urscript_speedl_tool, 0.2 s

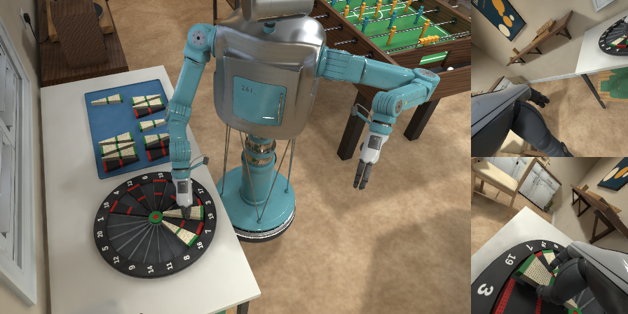R -135 1087 717, 1 100 0, 6 0 -100, 17, tips 15 26 124, 15 70 125, 7 45 62. L 416 878 737, 0 100 0, 32 0 95, 96, tips 15 12 123, 21 -106 124, 4 -106 125. Base. Camera 1149, 2 74 67, 100 -3 0

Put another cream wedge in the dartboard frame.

speedl(in_tool([0.002, 0.000, 0.020, 0.01, 0.30, 0.00]), a=5) # right
rq_move(251) # right
set_thumb([0.000, 0.000, 0.000]) # right
set_index([0.000, 0.000, 0.000]) # right
set_middle([0.000, 0.000, 0.000]) # right
speedl(in_tool([0.000, 0.000, 0.000, 0.00, 0.00, 0.00]), a=5) # left
rq_move(0) # left
set_thumb([0.000, 0.000, 0.000]) # left
set_index([0.000, 0.000, 0.000]) # left
set_middle([0.000, 0.000, 0.000]) # left
set_base([0.000, 0.000, 0.00])
